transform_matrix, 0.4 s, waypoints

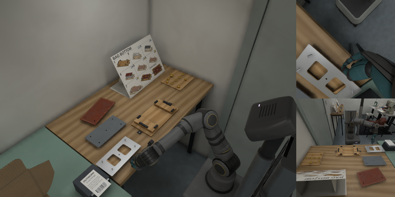R 434 282 55, 93 -5 -37, -37 2 -93, 0, tips 20 51 96, 17 69 105, 5 28 66. Base. Camera -32 749 1006, 46 -60 -65, -79 -62 1
matrix: -0.049 -0.374 0.926 0.434 -0.999 0.017 -0.046 0.282 0.002 -0.927 -0.375 0.055; gripper: 0.000; thumb: 0.020 0.051 0.096; index: 0.017 0.069 0.105; middle: 0.005 0.028 0.066
base: 0.000 0.000 0.000

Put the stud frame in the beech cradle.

matrix: 0.024 -0.374 0.927 0.469 -1.000 -0.011 0.021 0.279 0.002 -0.927 -0.374 0.038; index: 0.018 0.069 0.105; middle: 0.005 0.029 0.066
